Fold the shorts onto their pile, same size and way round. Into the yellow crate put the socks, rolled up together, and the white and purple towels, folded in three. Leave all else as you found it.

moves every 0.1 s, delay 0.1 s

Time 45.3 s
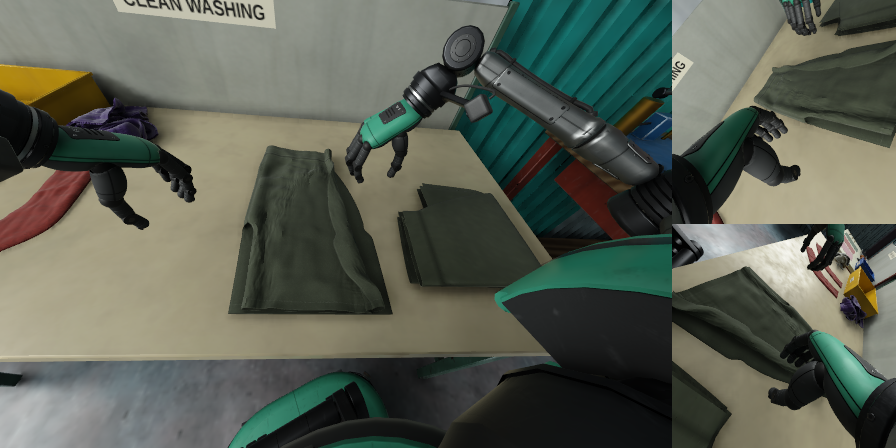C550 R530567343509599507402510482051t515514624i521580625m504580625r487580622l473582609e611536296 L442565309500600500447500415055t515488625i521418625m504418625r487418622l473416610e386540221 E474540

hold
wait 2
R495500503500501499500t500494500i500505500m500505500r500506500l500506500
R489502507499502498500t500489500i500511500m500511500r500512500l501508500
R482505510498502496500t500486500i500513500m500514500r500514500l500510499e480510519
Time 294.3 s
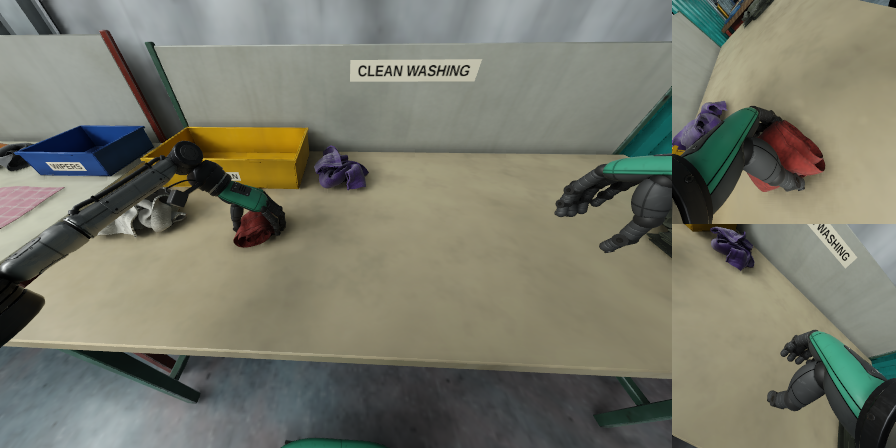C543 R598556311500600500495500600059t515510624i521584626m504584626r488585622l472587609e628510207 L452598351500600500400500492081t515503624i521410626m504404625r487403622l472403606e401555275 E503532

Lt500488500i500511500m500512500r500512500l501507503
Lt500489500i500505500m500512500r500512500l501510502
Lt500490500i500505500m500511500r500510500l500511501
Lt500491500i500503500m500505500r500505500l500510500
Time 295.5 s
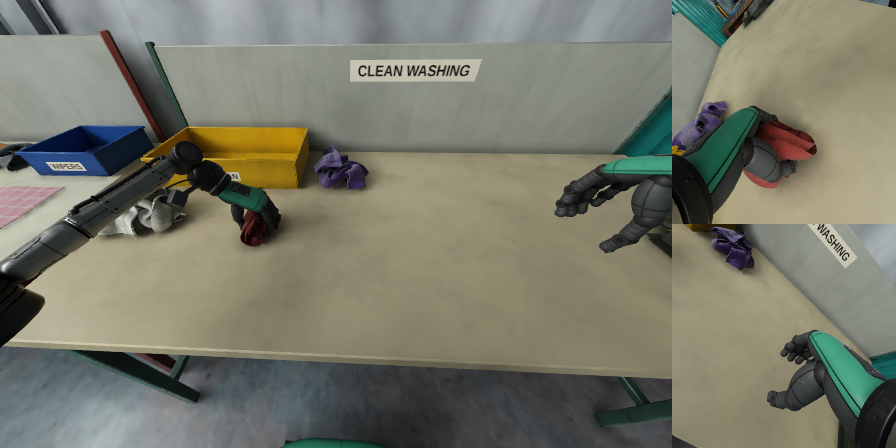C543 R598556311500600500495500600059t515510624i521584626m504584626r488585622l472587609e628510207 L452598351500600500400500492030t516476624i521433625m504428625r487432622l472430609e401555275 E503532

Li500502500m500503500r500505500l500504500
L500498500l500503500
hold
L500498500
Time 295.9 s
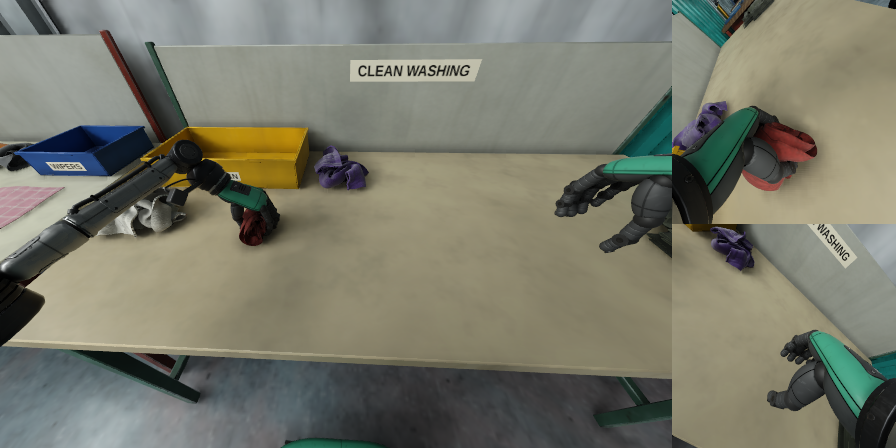C543 R598556311500600500495500600059t515510624i521584626m504584626r488585622l472587609e628510207 L452598351500600500400500492030t516478624i521435625m504432625r487437622l472435609e401555275 E503532

Lt500500501r500501500l500501500
hold
L500499500m500501500
Lr500502500l500501500
Li500501500m500502500l500502500
L500499499
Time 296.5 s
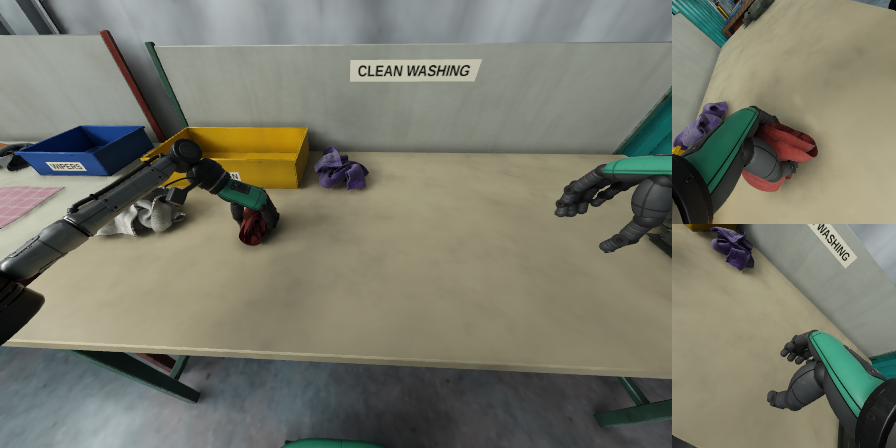C543 R598556311500600500495500600059t515510624i521584626m504584626r488585622l472587609e628510207 L452597352500600500400500492030t516478625i521435625m504433625r487439622l472437609e401555275 E503532

hold
Lt500498499i500501500r500501500
hold
hold
Lt499499500
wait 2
L500494500500499500500
L500487500500498500500
L499479501500496500500e495490500
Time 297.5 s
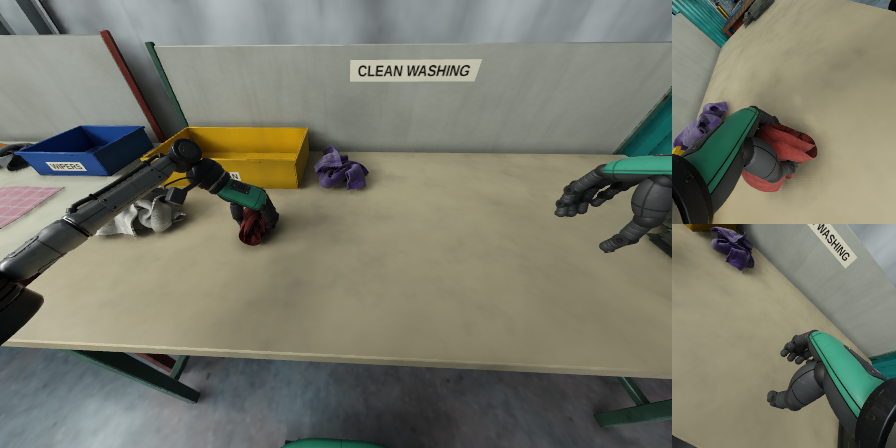C543 R598556311500600500495500600059t515510624i521584626m504584626r488585622l472587609e628510207 L452597351500600500400500492028t515477624i521436625m504434625r487440622l472438609e401555275 E503532

L499474501500495500500
L500472502500493500500
L501473502500490500500
L500475504501487499500
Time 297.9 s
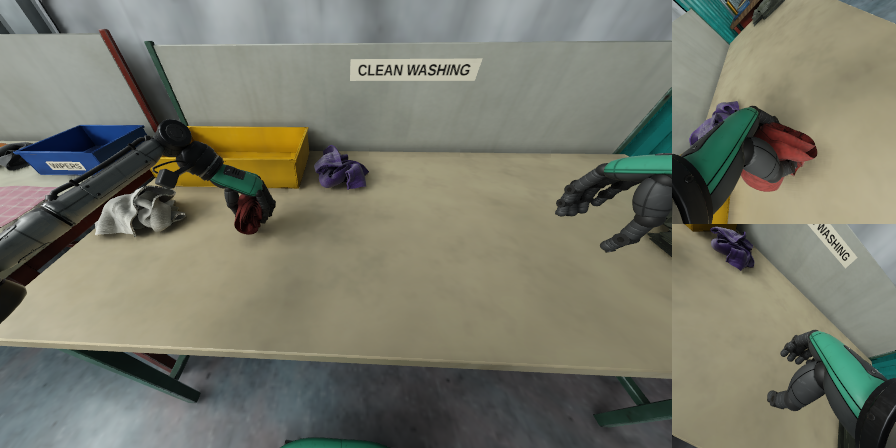C543 R598556311500600500495500600059t515510624i521584626m504584626r488585622l472587609e628510207 L452587352500600500401500485027t515477624i521436625m504434625r487440622l472438609e399551275 E503532

L499476505501485499500
L499478507501485499500
L500480509500485499500
L500482510500485498500
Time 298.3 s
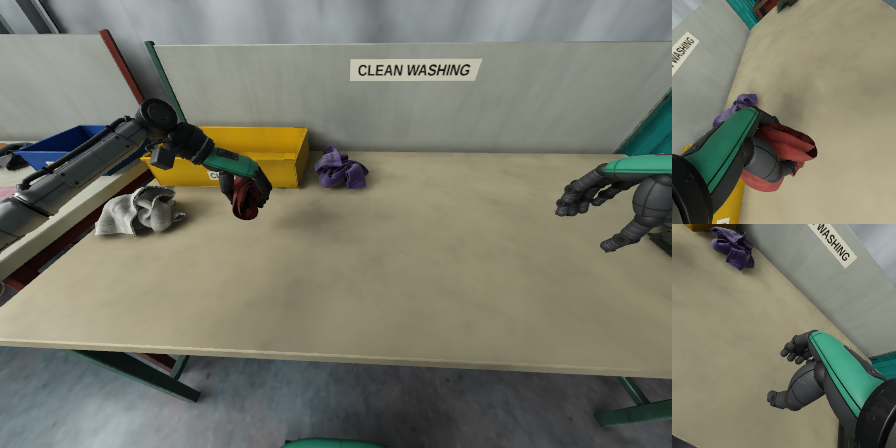C543 R598556311500600500495500600059t515510624i521584626m504584626r488585622l472587609e628510207 L452577354501600501406502466027t515477624i521436625m504434625r487440622l472438609e397548274 E503532

L500482511501484498500
L500483511501484499500
L500484511501484499500
L500486511501485499500
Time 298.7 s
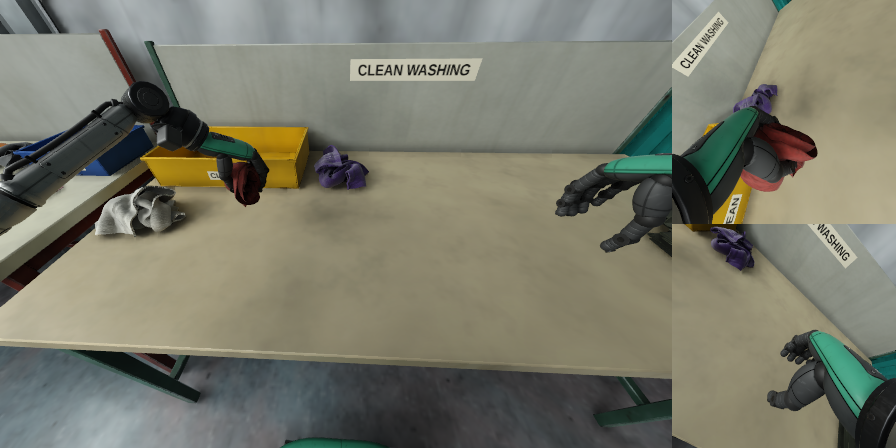C543 R598556311500600500495500600059t515510624i521584626m504584626r488585622l472587609e628510207 L452570358503600502416504446027t515477624i521436625m504434625r487440622l472438609e396546274 E503532

L500488511501485499500
L500489511501485499500e500492502
L500489511501484499500
L500489511502484499500
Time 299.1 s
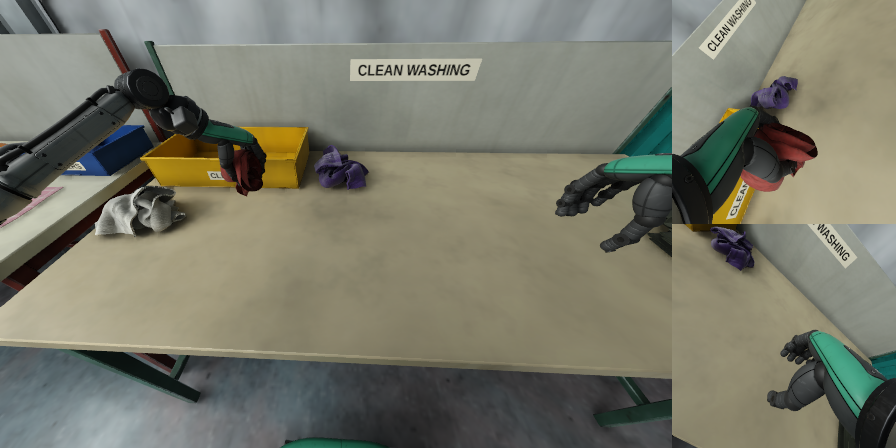C543 R598556311500600500495500600059t515510624i521584626m504584626r488585622l472587609e628510207 L452565363504600504430506429027t515477624i521436625m504434625r487440622l472438609e396543274 E503532

L500489512502485500500
L500490512502485500500
L500490513502484499500
L500491513502484499500
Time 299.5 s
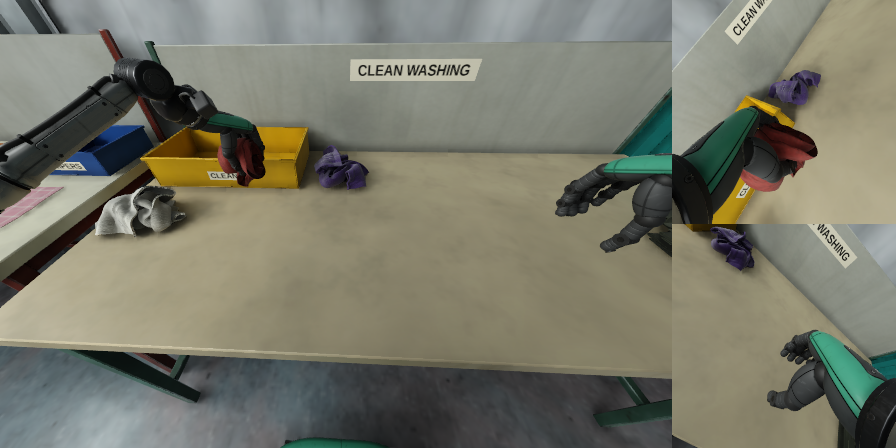C543 R598556311500600500495500600059t515510624i521584626m504584626r488585622l472587609e628510207 L451561368504600507447508416027t515477624i521436625m504434625r487440622l472438609e397541276 E503532

L500492513501485499500
L501493513501485500500
L500494513501485500500
L500495513502485500500
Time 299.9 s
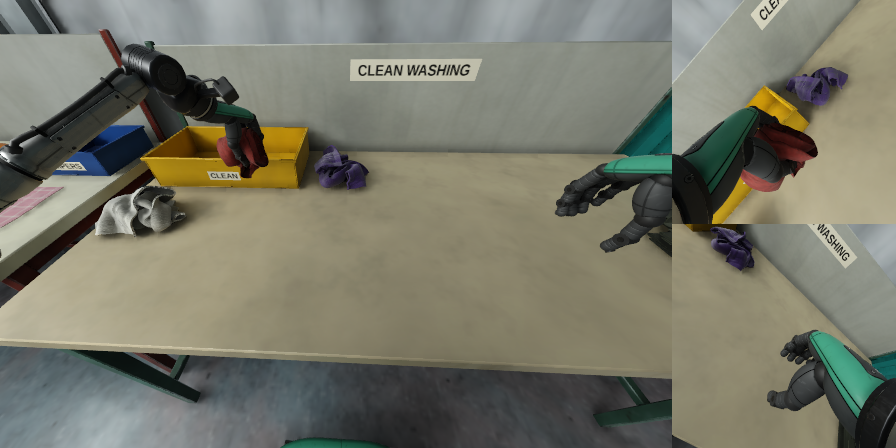C543 R598556311500600500495500600059t515510624i521584626m504584626r488585622l472587609e628510207 L451557374503600509467510406027t515477624i521436625m504434625r487440622l472438609e400540279 E503532

L500495512502487499500
L501497509501490500500
L500498507501493500500
L500499504501496500500
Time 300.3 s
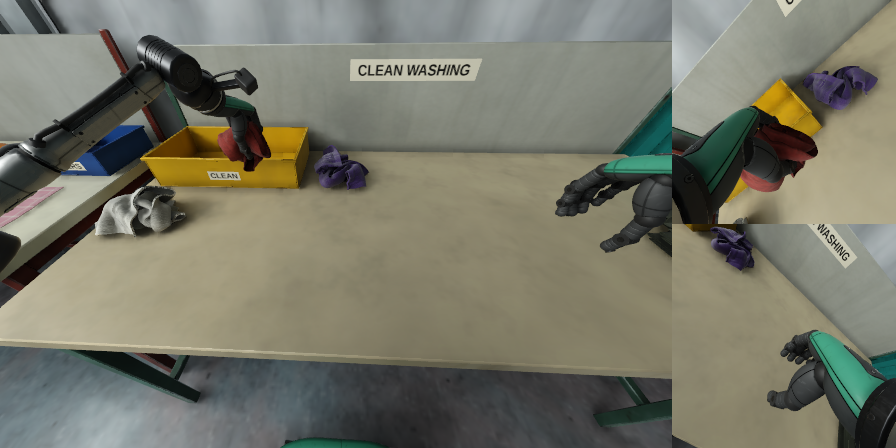C543 R598556311500600500495500600059t515510624i521584626m504584626r488585622l472587609e628510207 L451556379502599512484512402027t515477624i521436625m504434625r487440622l472438609e404539282 E503532

hold
hold
hold
hold
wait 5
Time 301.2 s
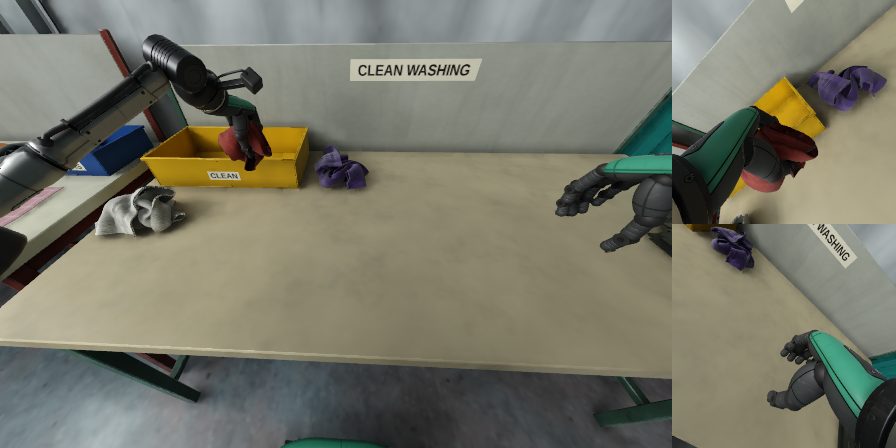C543 R598556311500600500495500600059t515510624i521584626m504584626r488585622l472587609e628510207 L451556380502599512488513402027t515477624i521436625m504434625r487440622l472438609e404539282 E503532

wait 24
B504501497
B512503491
B522505484
B530506480
B534507477
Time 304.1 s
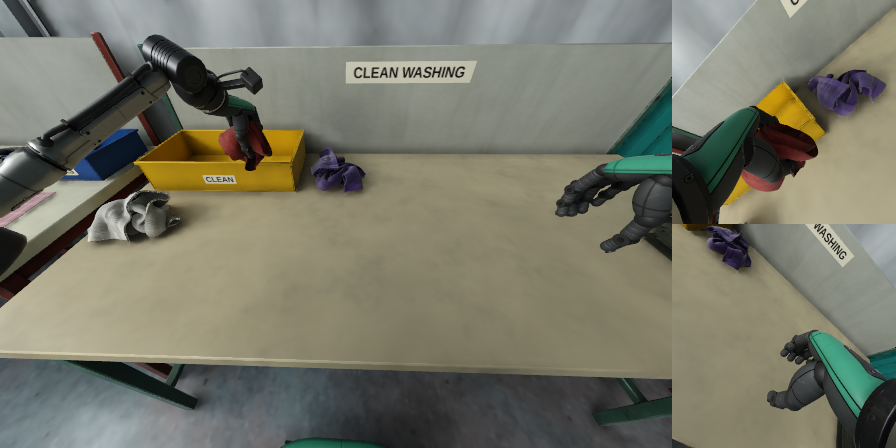C543 R598556311500600500495500600059t515510624i521584626m504584626r488585622l472587609e628510208 L451555380502599513488513402027t515477624i521436625m504434625r487440622l472438609e404539283 E503531

B534508476
B531507478
B524505482
B516503488
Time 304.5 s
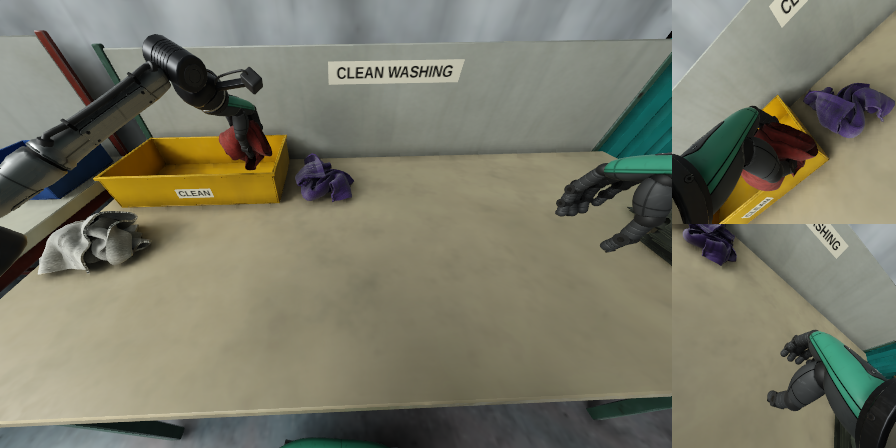C543 R598556311500600500495500600059t515510624i521584626m504584626r488585622l472587609e628510206 L451556380502599512488512402027t515477624i521436625m504434625r487440622l472438609e404539282 E503532

hold
hold
hold
hold
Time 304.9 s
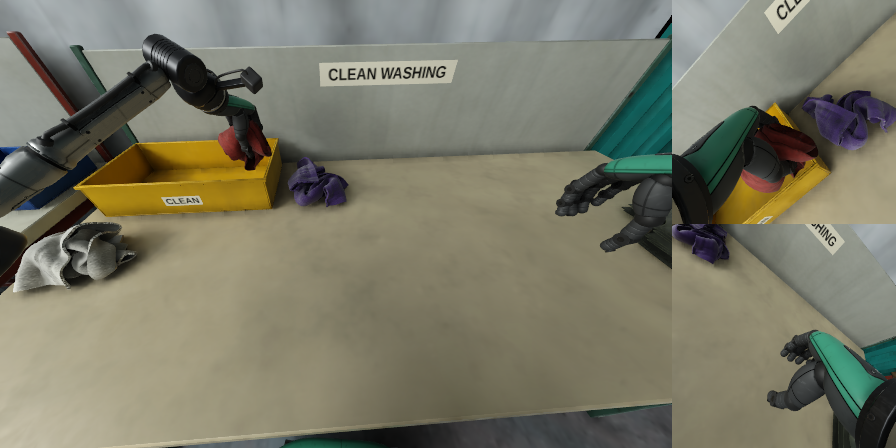C543 R598556311500600500495500600059t515510624i521584626m504584626r488585622l472587609e628510206 L451556380502599512488512401027t515477624i521436625m504434625r487440622l472438609e404539282 E503532

hold
hold
hold
hold
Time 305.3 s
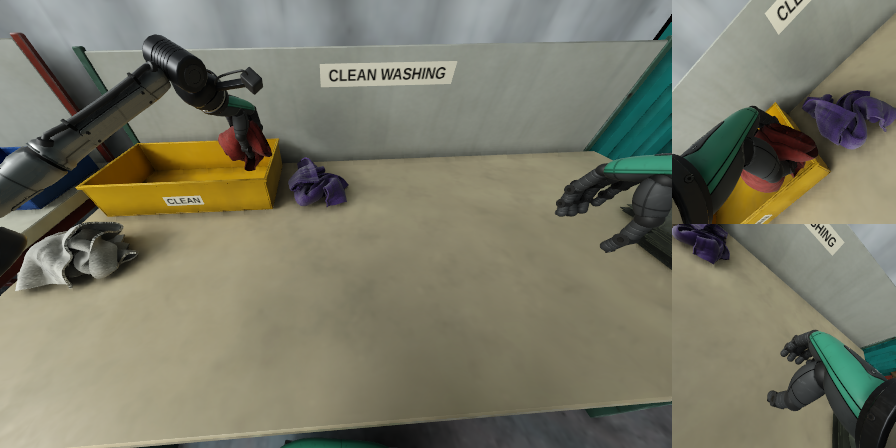C543 R598556311500600500495500600059t515510624i521584626m504584626r488585622l472587609e628510207 L451556380502599512488512402027t515477624i521436625m504434625r487440622l472438609e404539282 E503532

L499499500
L495500504500499500500
L489500508500497500500
L482501513499495500500
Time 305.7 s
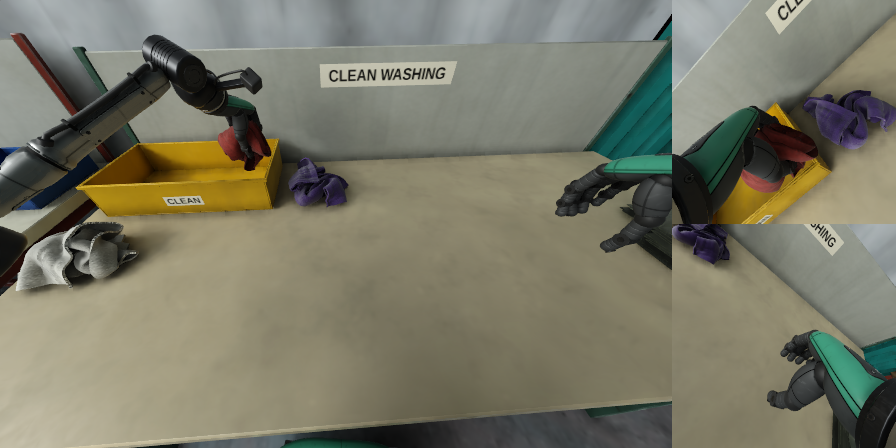C543 R598556311500600500495500600059t515510624i521584626m504584626r488585622l472587609e628510207 L451556380502599512488512401027t515477624i521436625m504434625r487440622l472438609e404539282 E503532

L478502517499494500500
L476504519499493500500
L478505518499492500500
L483507516499492500500
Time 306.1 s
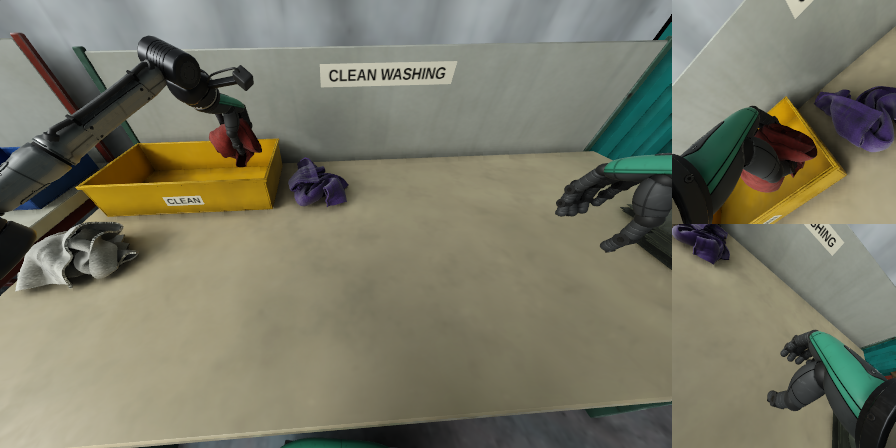C543 R598556311500600500495500600059t515510624i521584626m504584626r488585622l472587609e628510207 L442557386501599511496511401027t515477624i521436625m504434625r487440622l472438609e407538284 E503532

L490510513500493500500
L495515510500495501500
L498521508499497501500
L499528507499498500500
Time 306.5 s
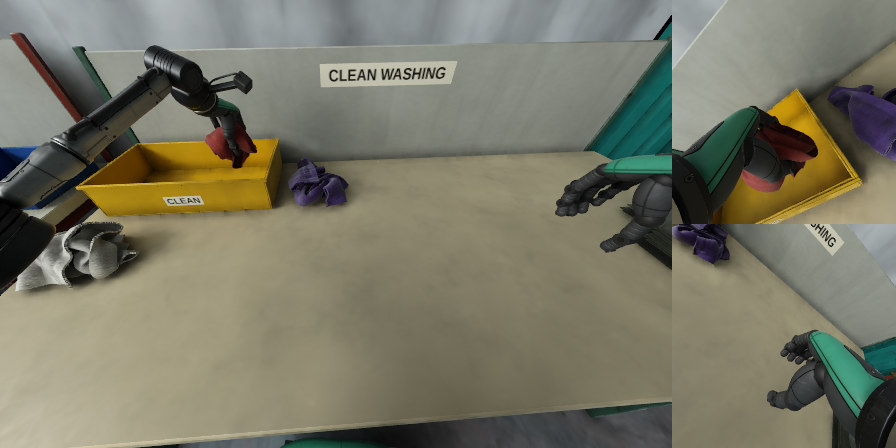C543 R598556311500600500495500600059t515510624i521584626m504584626r488585622l472587609e628510207 L437561392500600510506510401027t515477624i521436625m504434625r487440622l472438609e410538286 E503532

L500532506
L500533505499499500500
L500531504499499500500
L500528503499499500500e503507500
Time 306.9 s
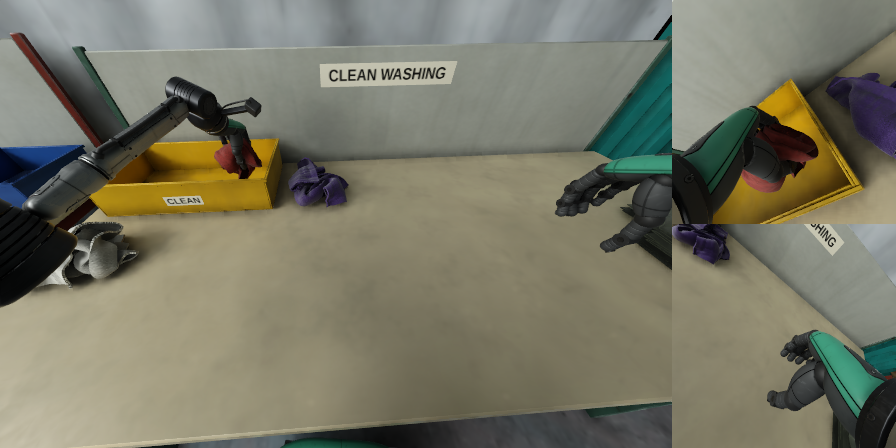C543 R598556311500600500495500600059t515510624i521584626m504584626r488585622l472587609e628510207 L437573394499600508508508401027t515477624i521436625m504434625r487440622l472438609e412543287 E503532

L500524502
L500519501499500500500
L500514500
L500507500
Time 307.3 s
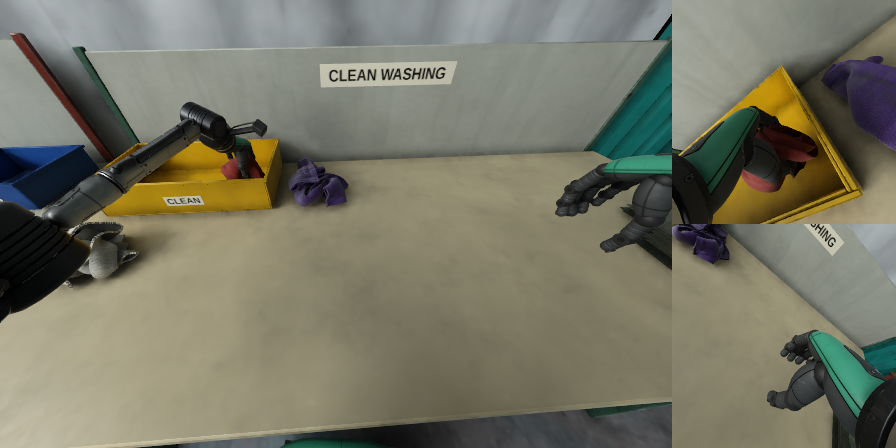C543 R598556311500600500495500600059t515510624i521584626m504584626r488585622l472587609e628510207 L437584395499600507508507401027t515477624i521436625m504434625r487440622l472438609e414546287 E503532

hold
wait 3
L500499500
L500500500
L500503500
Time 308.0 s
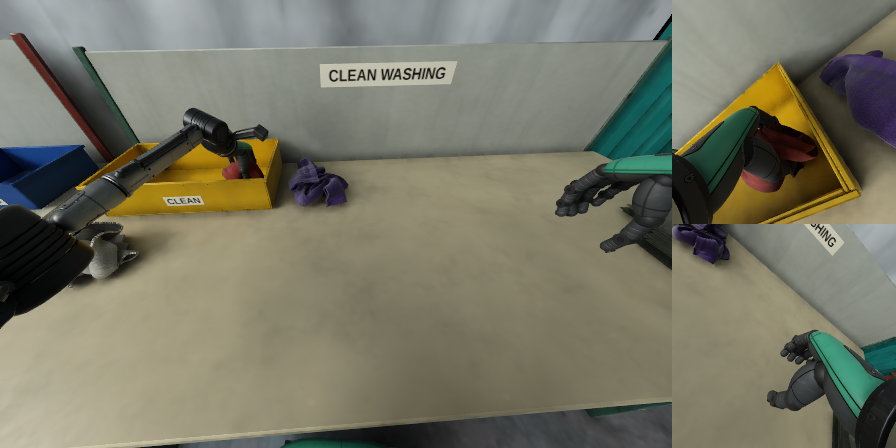C543 R598556311500600500495500600059t515510624i521584626m504584626r488585622l472587609e628510207 L437586395499600506508506401027t515477624i521436625m504434625r487440622l472438609e414546287 E503532

L500506500
L501510502
L501513504
L501514507
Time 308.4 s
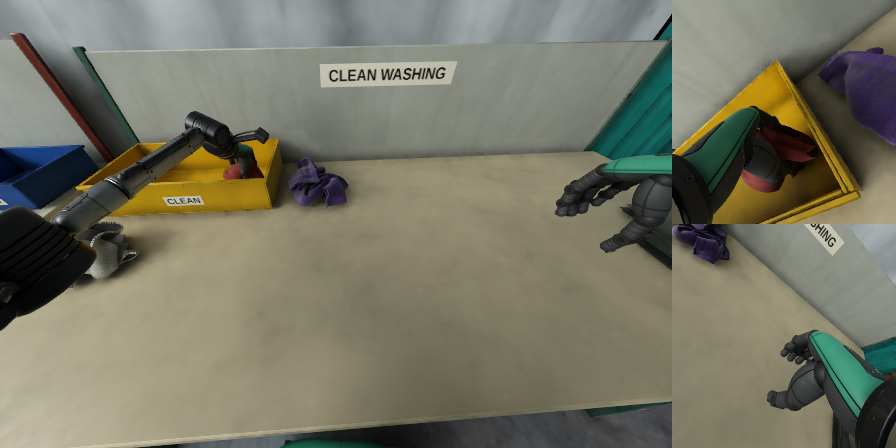C543 R598556311500600500495500600059t515510624i521584626m504584626r488585622l472587609e628510207 L437588396499600506508506401027t515477624i521436625m504434625r487440622l472438609e414547287 E503532

L500513509
L500511511
L499509512
L500506510
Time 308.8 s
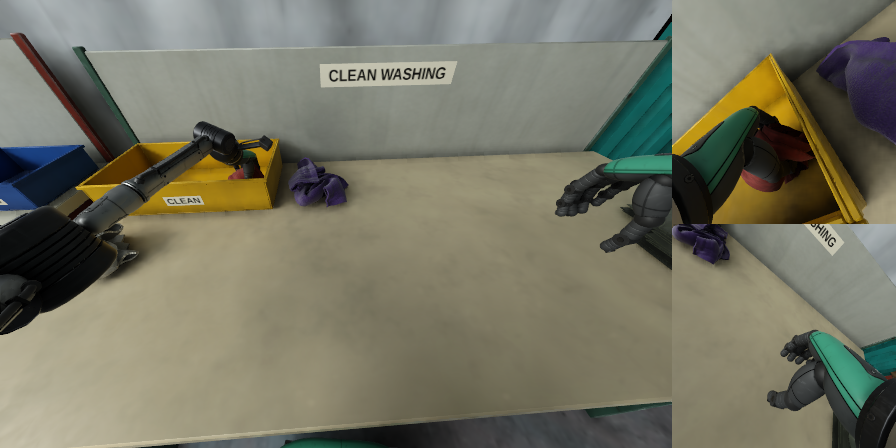C543 R598556311500600500495500600059t515510624i521584626m504584626r488585622l472587609e628510207 L437594399499600506508506401027t515477624i521436625m504434625r487440622l472438609e419548289 E503532

L500504507
hold
hold
L500500500
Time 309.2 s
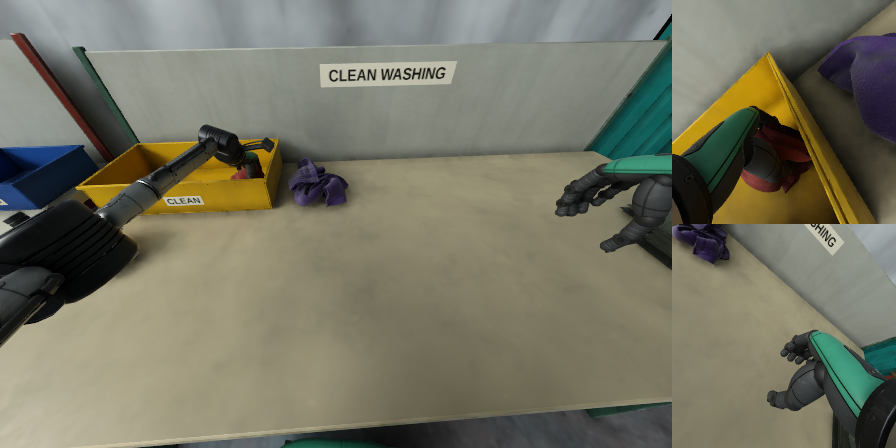C543 R598556311500600500495500600059t515510624i521584626m504584626r488585622l472587609e628510207 L437596402499600506508506401027t515477624i521436625m504434625r487440622l472438609e424548292 E503532

hold
hold
Lt501500500
Lt500510501i500489502m500489502r500488502l499489501
Lt500528500i501468501m500469501r500469502l498469498
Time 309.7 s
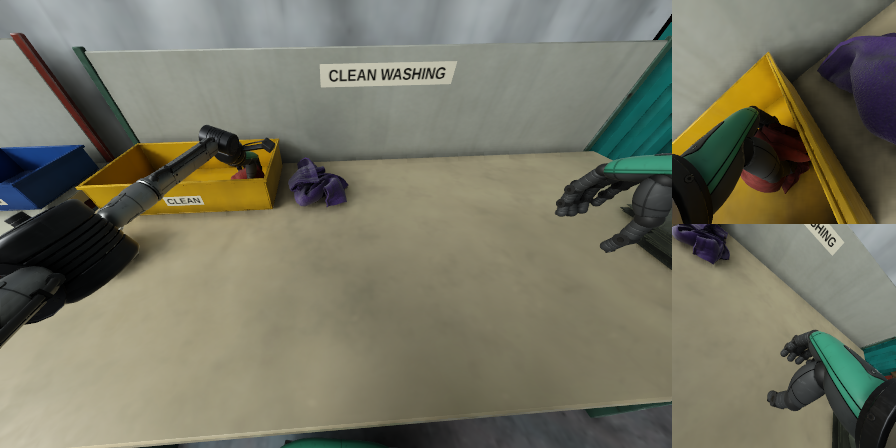C543 R598556311500600500495500600059t515510624i521584626m504584626r488585622l472587609e628510207 L437596402499600506508506401028t515477624i521436625m504434625r487440622l472438609e425548292 E503532

Lt500534497i500462498m500464499r501459498l499458491
Lt500530495i500465494m500467496r501467497l501467489
Lt500517495r501481497l502483492
Li500491497m500490497r500487496l501492495
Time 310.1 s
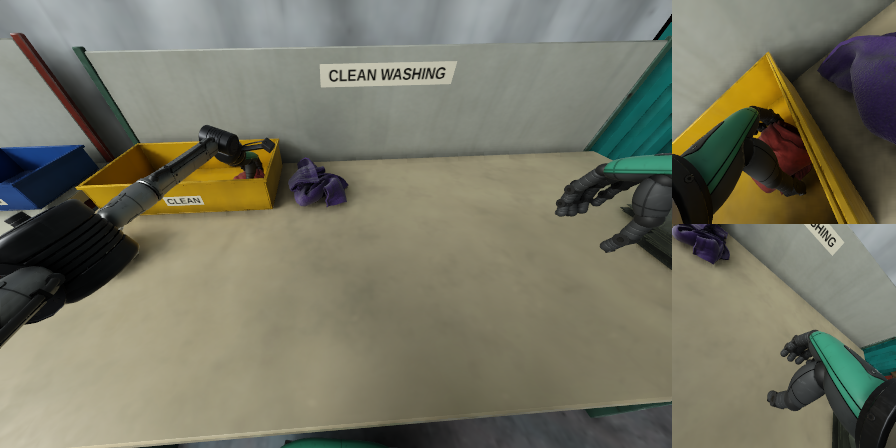C543 R598556311500600500495500600059t515510624i521584626m504584626r488585622l472587609e628510207 L437596402499600506508506401096t515513622i521393623m504394624r488397622l471395602e425548292 E503532

hold
Ll500498499
hold
hold
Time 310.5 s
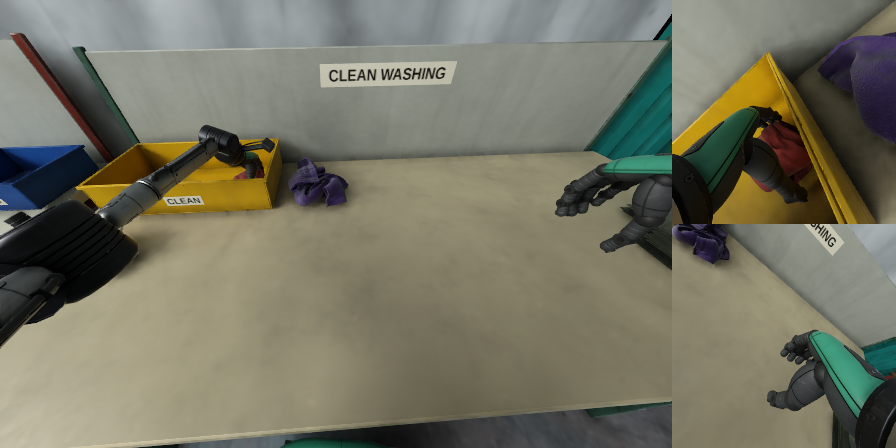C543 R598556311500600500495500600059t515510624i521584626m504584626r488585622l472587609e628510207 L437596402499600506508506401096t515517620i521389621m504388622r488388618l471390598e424548292 E503532

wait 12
L500499500
hold
L500498500
L500497500
L500496500
L499496500
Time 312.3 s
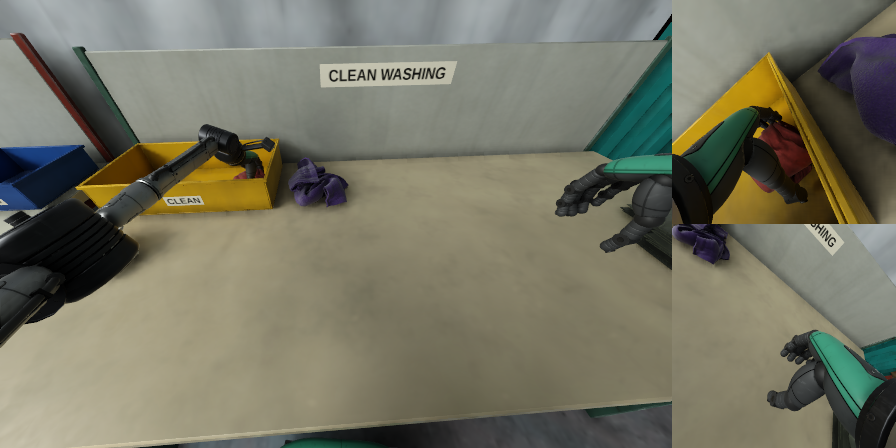C543 R598556311500600500495500600059t515510624i521584626m504584626r488585622l472587609e628510207 L437595403499600506508506401096t515518620i521389621m504388622r488388618l472390599e425548292 E503532

hold
hold
hold
L500494499
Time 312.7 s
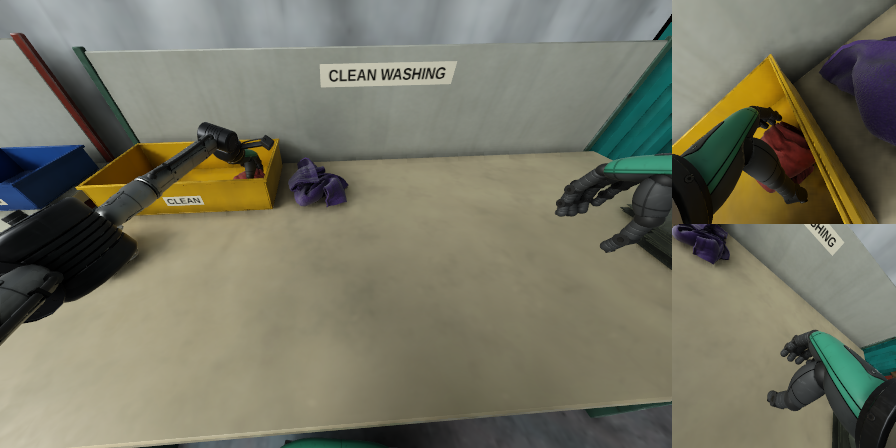C543 R598556311500600500495500600059t515510624i521584626m504584626r488585622l472587609e628510207 L437595403499600506508506401096t515518620i521389621m504388622r488388618l472390599e424547292 E503532

L500488499
L500481499
L501477499
L500472498
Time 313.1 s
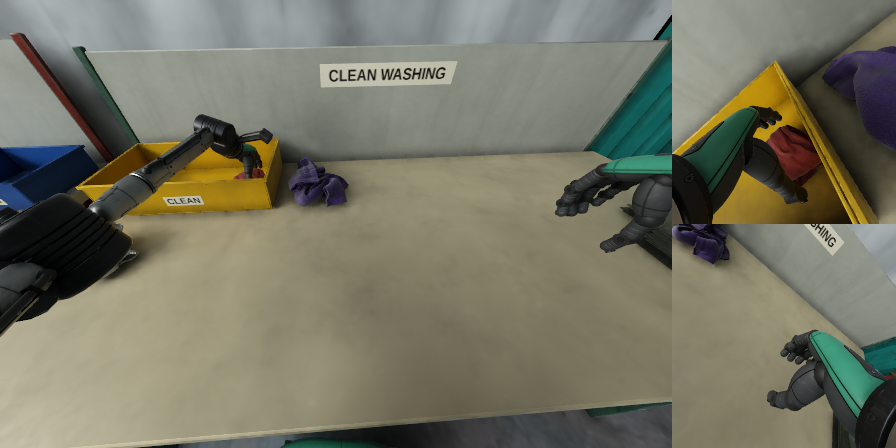C543 R598556311500600500495500600059t515510624i521584626m504584626r488585622l472587609e628510207 L437589402499600506508506401096t515518620i521389621m504388622r488388618l472390599e423546292 E503532

L499469498
L498468497
L498468495e493485499
L497470493500499500500
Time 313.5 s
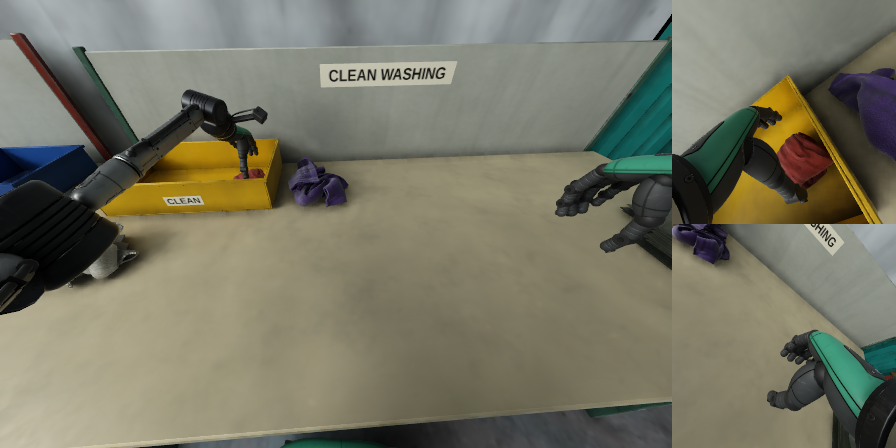C543 R598556311500600500495500600059t515510624i521584626m504584626r488585622l472587609e628510207 L436577401499600507508507401096t515518620i521389621m504388622r488388618l472390599e422542292 E503532

L495472492500498500500
L493475489499496500500
L490475486499495500500
L487478484500495500500
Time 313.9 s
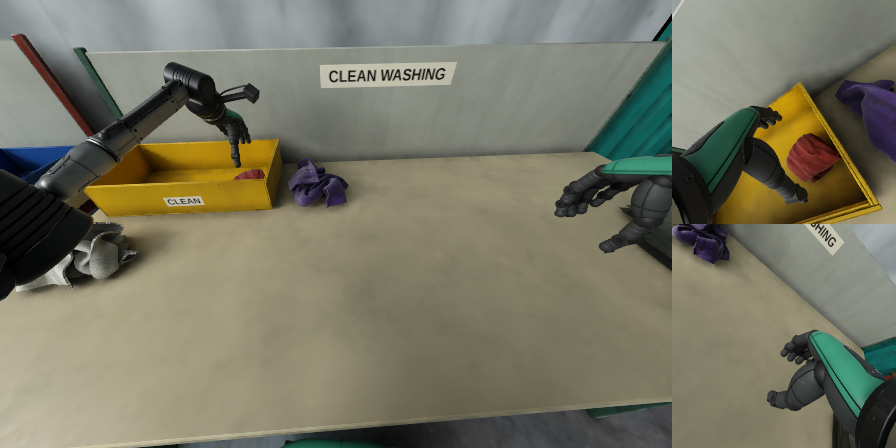C543 R598556311500600500495500600059t515510624i521584626m504584626r488585622l472587609e628510207 L434566398499600506512506401096t515518620i521389621m504388622r488388618l472390599e418537290 E503532

L486481484500496500500
L489486486500497500500
L492491489499498500500
L496496494
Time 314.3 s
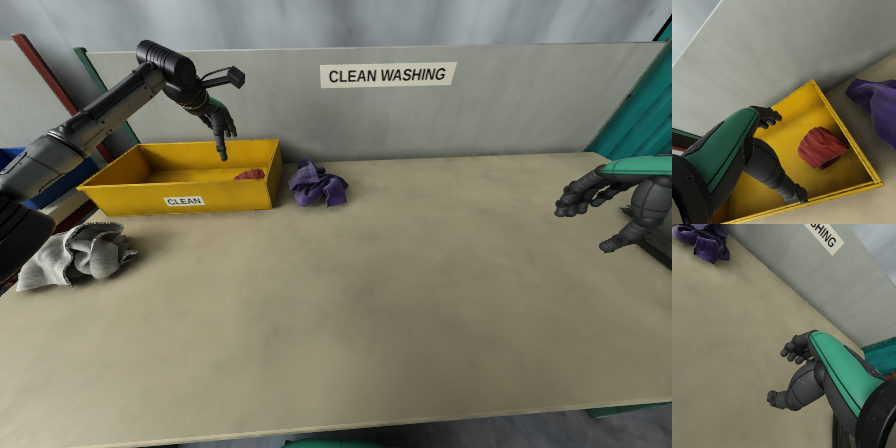C543 R598556311500600500495500600059t515510624i521584626m504584626r488585622l472587609e628510207 L430559392499600507518507402096t515518620i521389621m504388622r488388618l472390599e411536287 E503532

hold
L500499500500500500500
hold
L499499499t500498501i500504502m500503501r500502501l500505504
L496497494500499500500t500496503i500506503m500505503r500504503
L491494488501498500500m500505503
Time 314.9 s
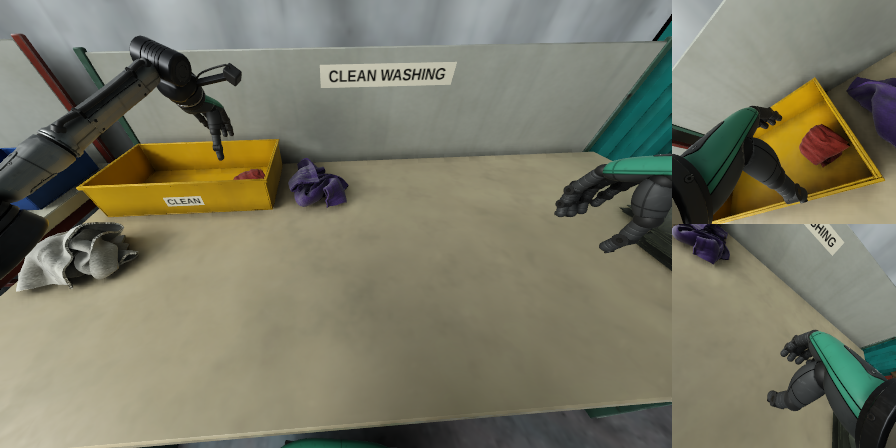C543 R598556311500600500495500600059t515510624i521584626m504584626r488585622l472587609e628510207 L429558391499600506518506402096t515517620i521389622m504388622r488388618l472391599e409536286 E503532

L484491481501497500500t500496502i500502501m500501501r500504502
L479488475501496500500t500494501i500503501m500502500
L476486470501495500500t500498500i500500501m500501500
L474485466501495500500e470496473
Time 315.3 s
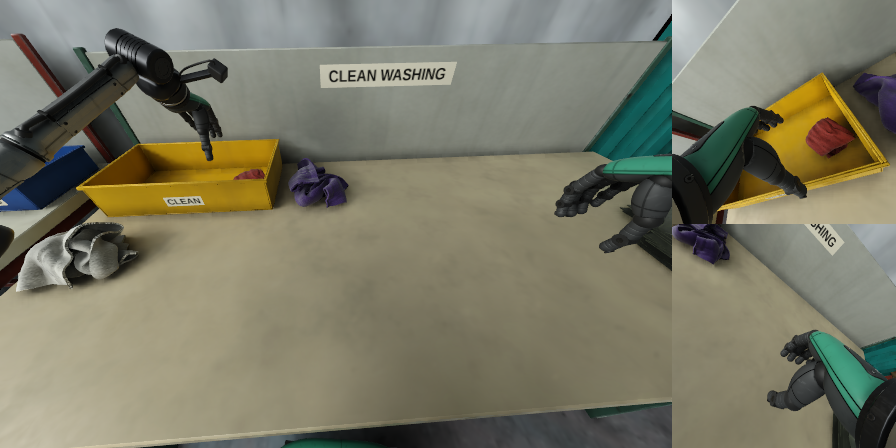C543 R598556311500600500495500600059t515510624i521584626m504584626r488585622l472587609e628510207 L423555384498600507522508403096t515512623i521394624m504392625r488393621l472395602e402536281 E503532

L473487464501494500500t500501500e471495471
L473489464501494500500
L473491464500495500500
L473494463500496500500t500501500
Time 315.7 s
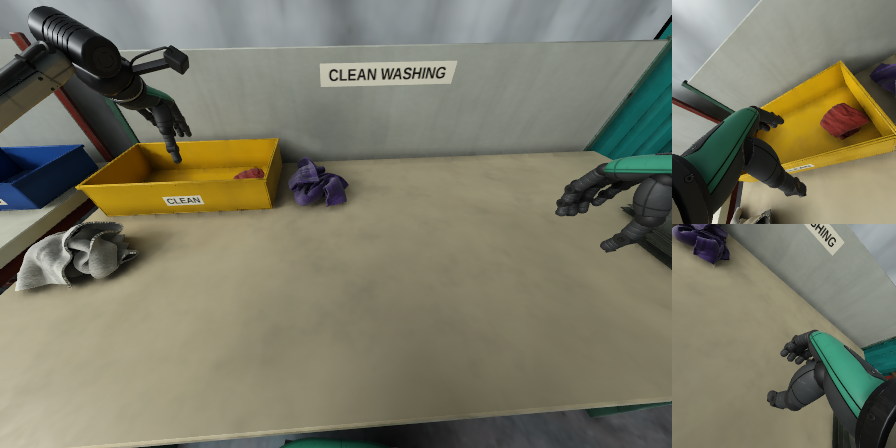C543 R598556311500600500495500600059t515510624i521584626m504584626r488585622l472587609e628510207 L413549370497599510530510405096t515512623i521396625m504393625r488393621l472395602e390535269 E503532

L474496462500497500500
L474496463499497500500
L474497463499497500500
L474497462
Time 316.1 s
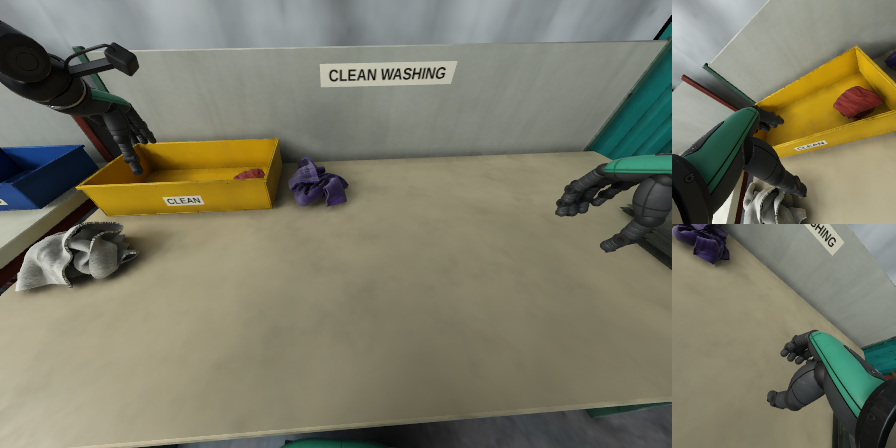C543 R598556311500600500495500600059t515510624i521584626m504584626r488585622l472587609e628510207 L402547355497599510535511407096t515513623i521396625m504393625r488393621l472395602e381534254 E503532

L474498461499498500500
L475497461499498500500
L475498461499497500500
L476498462
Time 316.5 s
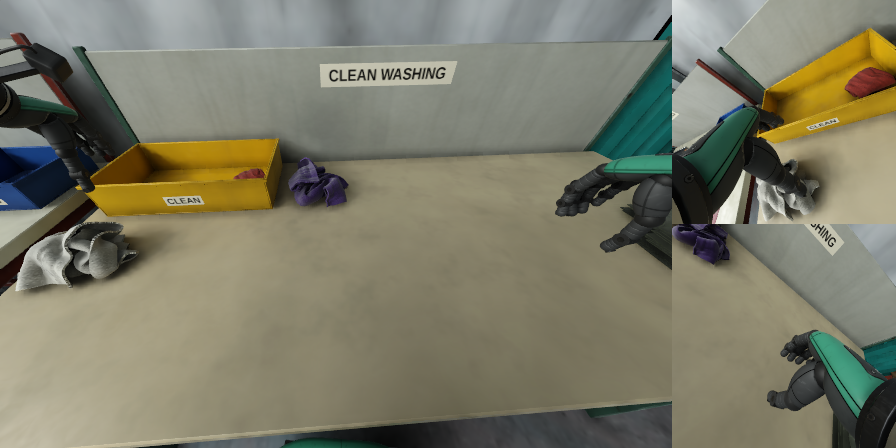C543 R598556311500600500495500600059t515510624i521584626m504584626r488585622l472587609e628510207 L392546339496599510538510408096t515513623i521396625m504393625r488393621l472395602e376530236 E503532

L477499464499498499500e499492456
L480500467500498499500
L484500474500498500500
L489500482
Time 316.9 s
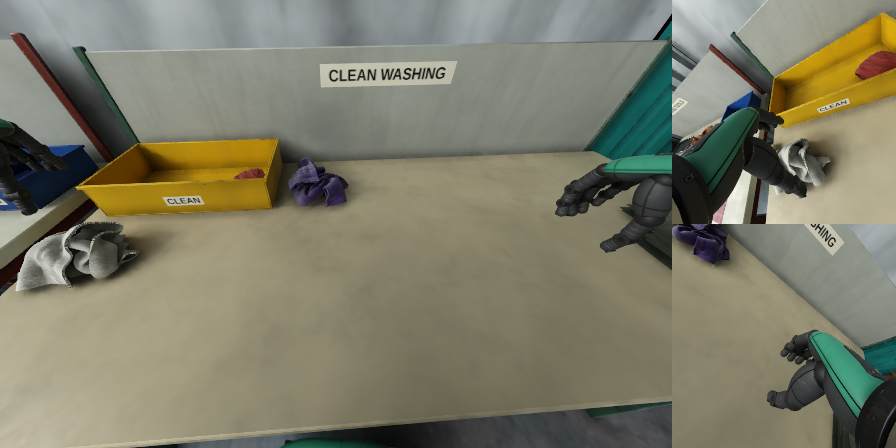C543 R598556311500600500495500600059t515510624i521584626m504584626r488585622l472587609e628510207 L382546324496599510541511409096t515513623i521396625m504393625r488393621l472395602e376526218 E503532

L494499491
L498500497
hold
L500500500
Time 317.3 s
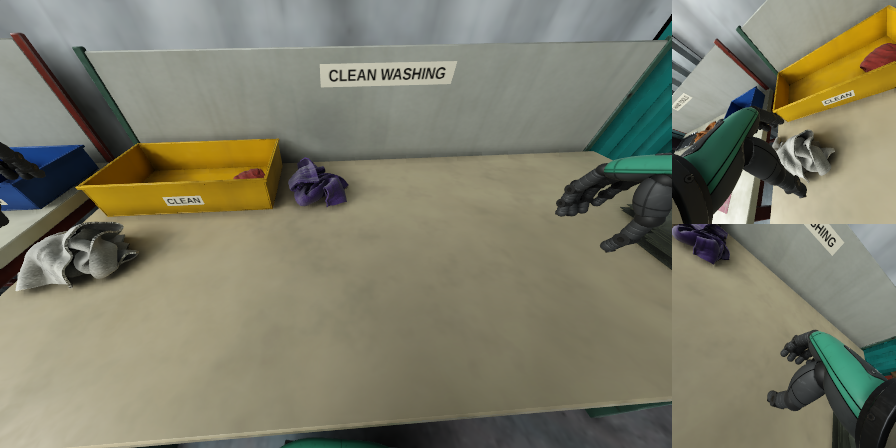C543 R598556311500600500495500600059t515510624i521584626m504584626r488585622l472587609e628510207 L379546319496599509542510410096t515513623i521396625m504393625r488393621l472395602e377525212 E503532

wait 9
E502500
E518500
E547500
E583500
E613500
